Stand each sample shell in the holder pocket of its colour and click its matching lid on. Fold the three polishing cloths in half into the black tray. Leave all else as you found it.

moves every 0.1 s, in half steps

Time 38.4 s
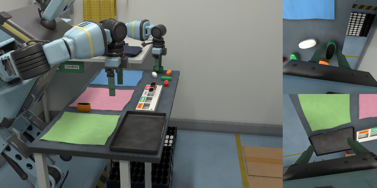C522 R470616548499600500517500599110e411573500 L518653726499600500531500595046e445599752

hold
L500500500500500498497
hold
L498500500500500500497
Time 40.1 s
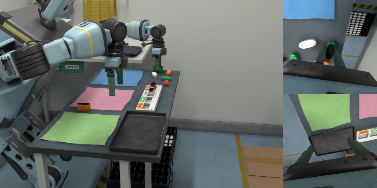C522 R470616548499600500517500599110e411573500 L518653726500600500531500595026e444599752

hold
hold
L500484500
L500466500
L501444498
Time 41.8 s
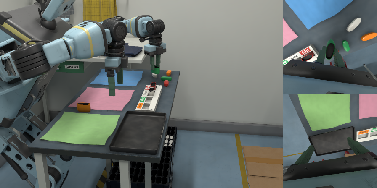C522 R470616548499600500517501599110e411573500 L511638677500600500580500560026e458593735

L487500408500534500500
L487500406500534500500
L487500406500532500500
L487500406500532500500e527494434
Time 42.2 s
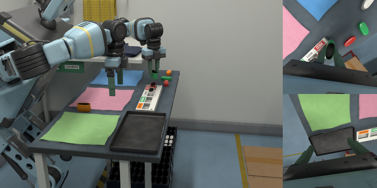C522 R470616548499600500517501599110e411573500 L508638656500600500592500538026e465594722

L487500408498534500500e523492435
L487498408498534500500
L487500408500534500500
L487500406500534500500
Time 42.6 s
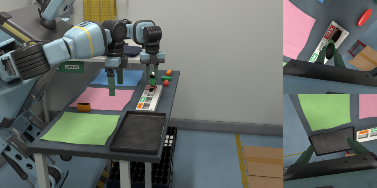C522 R470616548499600500517501599110e411573500 L506638636499600500599501513026e470593707

L487500406500532500500
L487500406500532500500
L488502410498532499500e503492421
L489512424498528499500
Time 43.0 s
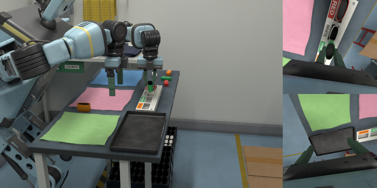C522 R470616548499600500517501599110e411573500 L503638617500600500599500490026e471592689

L492522444500520498500
L495532470500512500500
L500534490
L500522500
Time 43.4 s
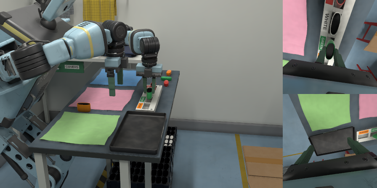C522 R470616548499600500517501599110e411573500 L502645611499600500598500482026e471595682

hold
hold
hold
L500502500500502500500
L498506500500506500500
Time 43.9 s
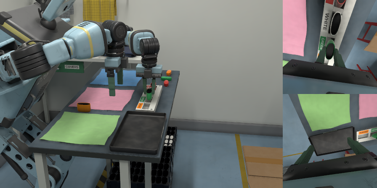C522 R470616548499600500517500599110e411573500 L502645611500600500598500482026e471596683

L496510501500508500500
L496510501502506500500
L498510500
L500510500
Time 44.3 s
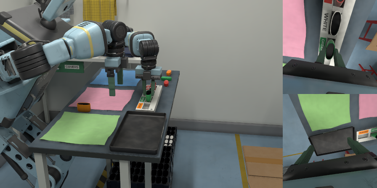C522 R470616548499600500517500599110e411573500 L501647611500600501597500478026e471597683

L500510500
L500510500
L500512500
L500512500
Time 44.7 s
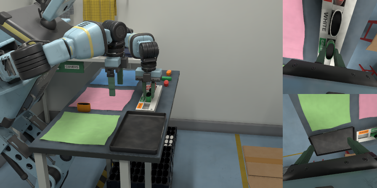C522 R470616548499600500517500599110e411573500 L501649611500600501597500478026e471598683

L500510500
L500510500
L500508500
L500500500
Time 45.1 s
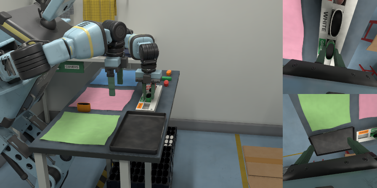C522 R469616548499600500517500599110e411573500 L501651611500600501597500478026e471599683

hold
hold
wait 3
L500500500500500500521
hold
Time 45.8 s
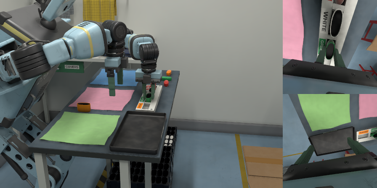C522 R470616548499600500517500599110e411573500 L501651611500600501597500478032e471599683

hold
hold
hold
hold
L500484500
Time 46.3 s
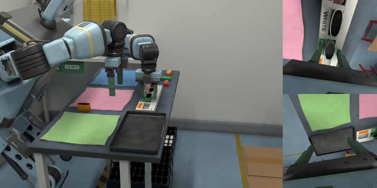C522 R470616548499600500517500599110e411573500 L501651611500600501597500478047e471599683

L498468500
L491456498500496500500
L481456497500490500500
L468468494500480500500
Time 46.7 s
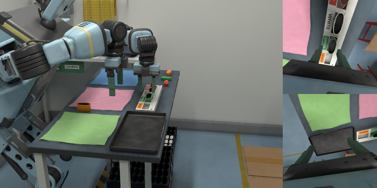C522 R470616548499600500517500599110e411573500 L499642611500600500598500483047e471595683

L457488492500470500500
L452500489500464500500
L448502488500464500500e500498502
L446502489500466500500e500496500
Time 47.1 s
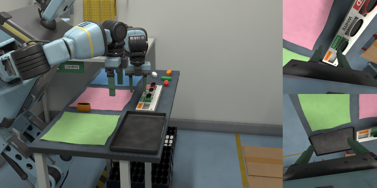C522 R470616548499600500517500599110e411573500 L488641609500600500600500508047e471595684

L448500488498466500500e500498500
L448502488498464500500
L446504489500464502500
L446502489500466502500
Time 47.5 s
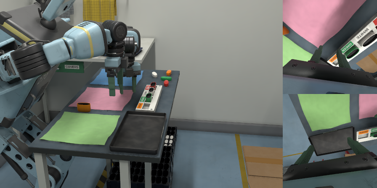C522 R470616548499600500517500599110e411573500 L478642606500600500595500531047e471595684

L448502488500466500500
L448502488500464500500
L448502488500464500500
L446502489500464500500e499496486
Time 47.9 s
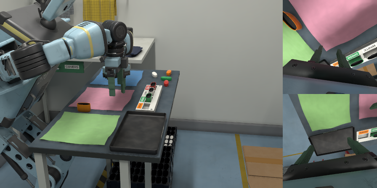C522 R470616548499600500517500599110e411573500 L465642604500600500582500557047e471596681

L446502489500466500500e498494484
L448500488500466500500
L448500488499464502500
L448502488499464502500
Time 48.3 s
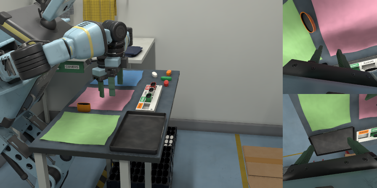C522 R470616548499600500517500599110e411573500 L454642601500600500565500576047e471595677

L448504488500464500500
L448502488500466500500
L448502488500466500500
L446502491500464502500
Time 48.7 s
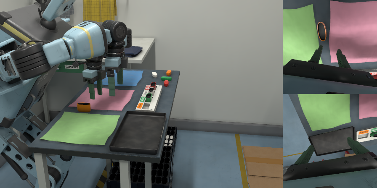C522 R470616548499600500517500599110e411573500 L442643598501600500543500590047e470595672

L448502490500464502500e493494473
L452502489500468500500
L458500490500472500500
L467500492500478500500
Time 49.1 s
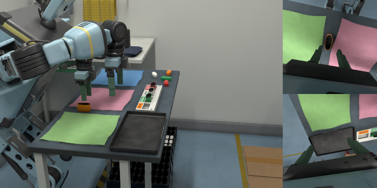C522 R470616548499600500517500599110e411573500 L433643596500600500521500598047e468594666

L476500496500484500500
L487500497
hold
hold
hold
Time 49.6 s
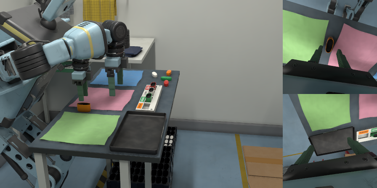C522 R470616548499600500517500599110e411573500 L430643596500600500516500599047e467594664

L500510500
L500522498498498500500
L498534499
L498542499
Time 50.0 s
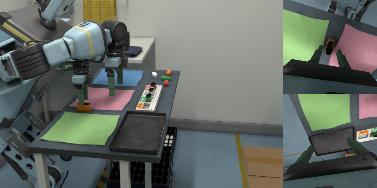C522 R470616548499600500517500599110e411573500 L430649596500600499515501599047e467597664

L498538499
L498526499
L500514500
hold
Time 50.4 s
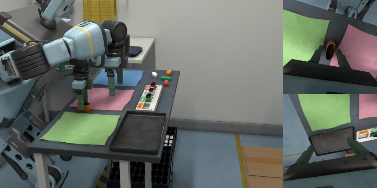C522 R470616548499600500517500599110e411573500 L430654595500600499516501599047e467600664

hold
L500500500500500500497
hold
L500500500500500500497
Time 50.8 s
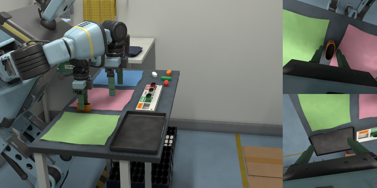C522 R470616548499600500517500599110e411573500 L430654595500600499515501599041e467600664

hold
L500500500500500500497
hold
L500500500500500500497
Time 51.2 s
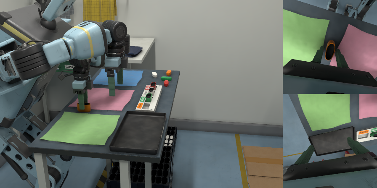C522 R470616548499600500517500599110e411573500 L430654595500600499515501599038e467600664

hold
L500500500500500500497
hold
L500500500500500500497
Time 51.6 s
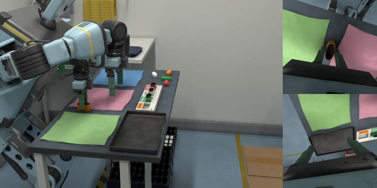C522 R470616548499600500517500599110e411573500 L430654595500600499515501599029e467600664

hold
L500500500500500500497
hold
L500500500500500500497
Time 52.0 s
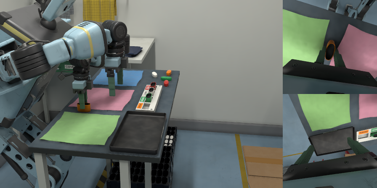C522 R470616548499600500517500599110e411573500 L430654595500600499515501599026e467600664

hold
hold
hold
L500484500
L502466500
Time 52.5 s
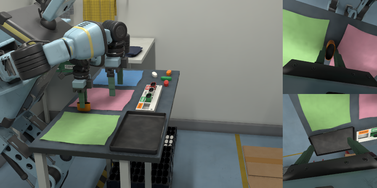C522 R470616548499600500517500599110e411573500 L430652595500600499515501599026e467600664

L508446500
L516440498500504500500
L527454500500516500500
L537476499500530502500e503482514
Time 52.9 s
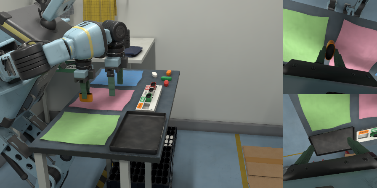C522 R470616548499600500517500599110e411573500 L434641595500600499523501597026e468594665

L545492499502536500500
L551498498500536500500
L553500499500536500500
L555500499500536500500
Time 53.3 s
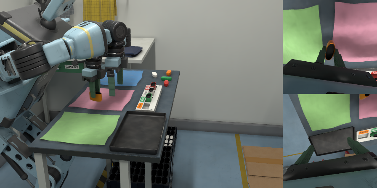C522 R470616548499600500517500599110e411573500 L445640595499600500549500587026e469594669

L553500497500536500500
L553500497500536500500
L555500499500536498500
L555502499500536498500
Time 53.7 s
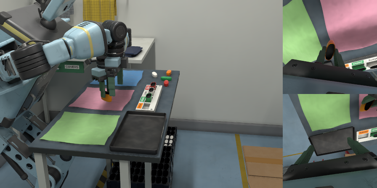C522 R470616548499600500517500599110e411573500 L457640595500600500570500572026e469594671

L553502499500536500500
L553500497500538500500
L553500497500538500500
L553500499500536500500
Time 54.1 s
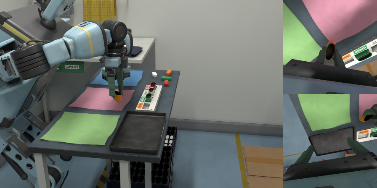C522 R470616548499600500517500599110e411573500 L468641594499600500587501550026e469595672

L553500499500536498500
L553500499500536498500e500492498
L553500497500536500500e498492492
L553500497500536500500e498496490
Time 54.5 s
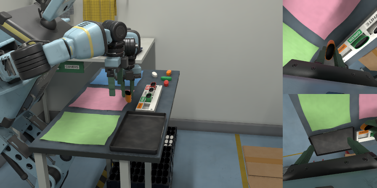C522 R470616548499600500517501599110e411573500 L480641594499600500597501525026e469594671

L553500497500536498500e497498488
L553500499500536498500e497496488
L553500499500538500500
L551502498500536500500
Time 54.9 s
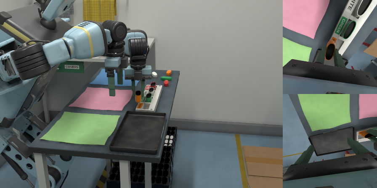C522 R470616548499600500517501599110e411573500 L491641594499600500600501498026e469594668

L545504497500532500500
L535508500500526498500
L522520499500516498500
L512528499
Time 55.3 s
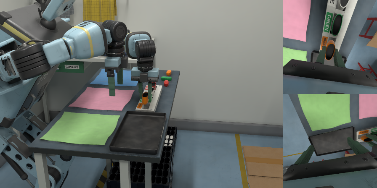C522 R470616548499600500517501599110e411573500 L497644593500600500598500482026e468595665

L506522500
hold
hold
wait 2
L498504500
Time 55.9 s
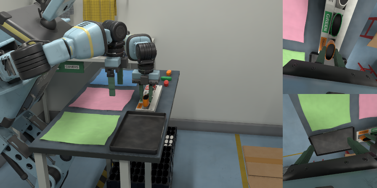C522 R470616548499600500517500599110e411573500 L498646594500600500598500483026e468596665

L498508500
L500510500
L500508500
L500510500
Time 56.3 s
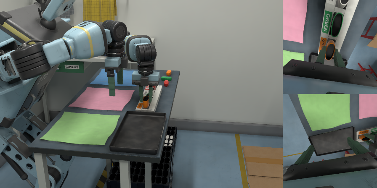C522 R470616548499600500517500599110e411573500 L498647594500600500598500483026e468597665

L500510500
L500510500
L500510500
L500510500
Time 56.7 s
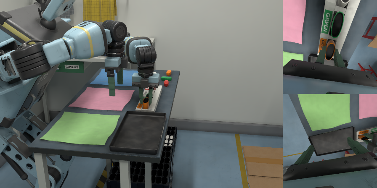C522 R470616548499600500517500599110e411573500 L498649594500600500598500483026e468599665

L500510500
L500508500
L500508500
hold
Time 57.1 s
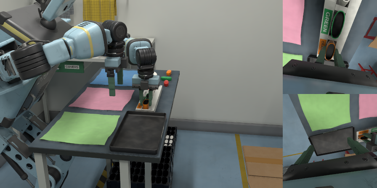C522 R470616548499600500517500599110e411573500 L498651594500600500598500483026e468600665

L500500500
hold
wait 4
L500500500500500500520
hold
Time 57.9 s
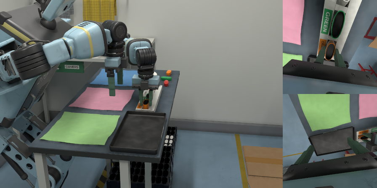C522 R470616548499600500517500599110e411573500 L498651594500600500598500483035e468600665

hold
hold
hold
hold
L500484500
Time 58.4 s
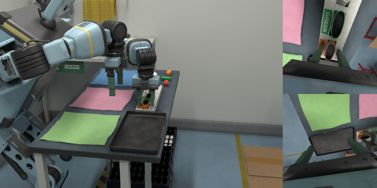C522 R470616548499600500517500599110e411573500 L498651594500600500598500483046e468600665

L500470502
L506460515
L513460534
L521476559500498500500
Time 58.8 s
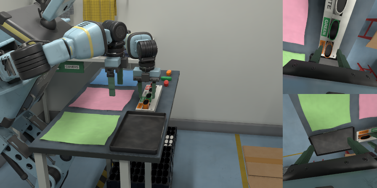C522 R470616548499600500517500599110e411573500 L500643599500600500598500483046e469596668

L528496578
L530508585500498500500
L530508587500498500500e511500576
L530506585
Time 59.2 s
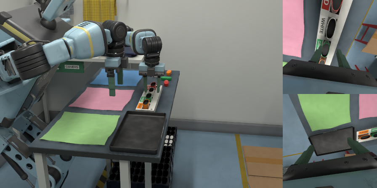C522 R470616548499600500517500599110e411573500 L506644617500600500599500484046e471597684

L530506585500498500500
L530506585500496500500
L532506585
L529508583
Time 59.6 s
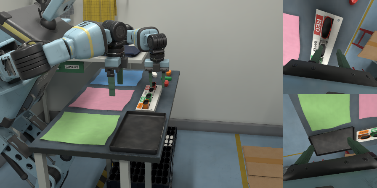C522 R470616548499600500517500599110e411573500 L513645635500600500599500486046e471598699

L530508585500498502500e492498558
L530506585
L532504585500498500500
L530508585502498500500
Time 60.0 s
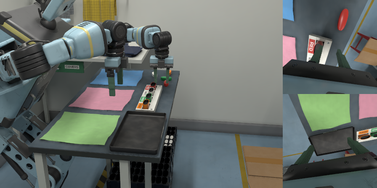C522 R470616548499600500517500599110e411573500 L519647653500600500599500487046e469598711

L531506583502496500500
L528506578
L526506570500498500500
L519506553e490496525
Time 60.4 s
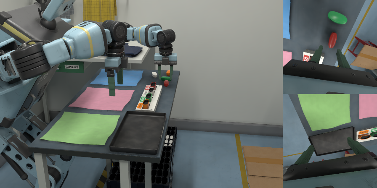C522 R470616548499600500517500599110e411573500 L525648669500600500599500489046e466600719

L514504538
L507500519
hold
hold
hold
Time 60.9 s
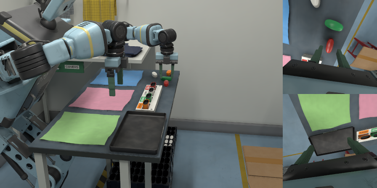C522 R470616548499600500517500599110e411573500 L526648673500600500599500489046e465599722

L500508500
L500518500
L499530502
L499536502
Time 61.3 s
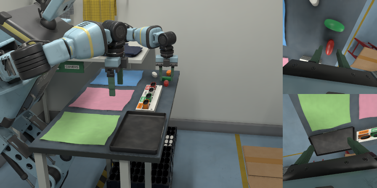C522 R470616548499600500517500599110e411573500 L526652673500600500599500489046e465601722

L500532502
L500522500
L500512500
hold
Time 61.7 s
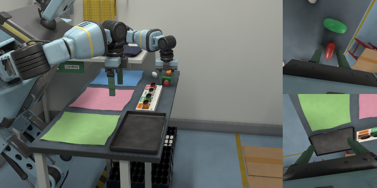C522 R470616548499600500517500599110e411573500 L526657673500600500599500489046e465603722

hold
L500500500500500500496
hold
L500500500500500500496
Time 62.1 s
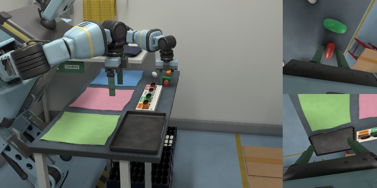C522 R470616548499600500517500599110e411573500 L526657673500600500599500489042e465603722

hold
L500500500500500500496
hold
L500500500500500500496
